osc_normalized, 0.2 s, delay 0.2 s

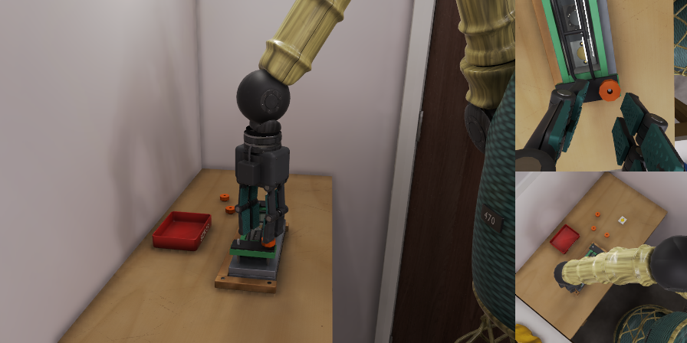R 584 -61 1003, 0 0 -100, -79 61 0, 39. Camera 631 663 1364, -5 -94 -34, -100 5 1

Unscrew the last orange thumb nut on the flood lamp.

[0.001, 0.003, -0.002, -0.012, 0.004, 0.003, 0.30]
